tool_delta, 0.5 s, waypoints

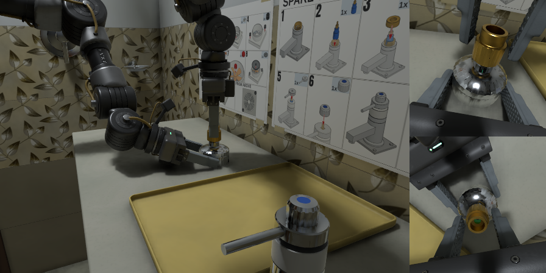R 20 184 643, 0 100 0, 6 0 100, 41. L 10 250 641, 92 37 15, 17 0 -99, 71. Camera 264, 0 30 95, 100 1 0

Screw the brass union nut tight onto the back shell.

R500500502500500500460 L500500500502500499491
